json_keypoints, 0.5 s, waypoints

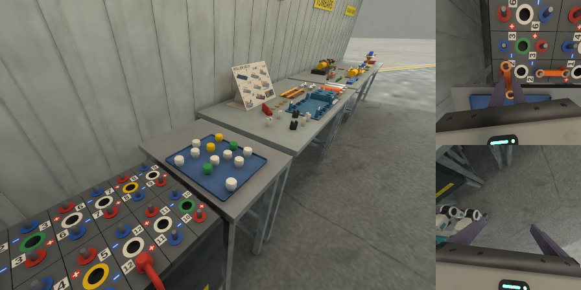R 302 -527 208, 0 0 -100, 0 -100 0, 128. L 431 518 79, -1 0 -100, -66 -75 0, 17. Base. Camera 158 -12 465, 83 -11 -54, -13 -99 0
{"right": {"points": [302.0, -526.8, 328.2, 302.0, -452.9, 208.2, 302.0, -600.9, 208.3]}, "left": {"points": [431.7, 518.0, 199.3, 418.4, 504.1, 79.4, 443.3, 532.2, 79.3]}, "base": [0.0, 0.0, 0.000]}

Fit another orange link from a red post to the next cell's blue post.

{"right": {"points": [302.0, -527.0, 328.2, 301.9, -453.0, 208.2, 302.0, -601.0, 208.2]}, "left": {"points": [472.6, 486.5, 195.5, 465.6, 480.0, 75.5, 481.0, 492.7, 75.6]}}
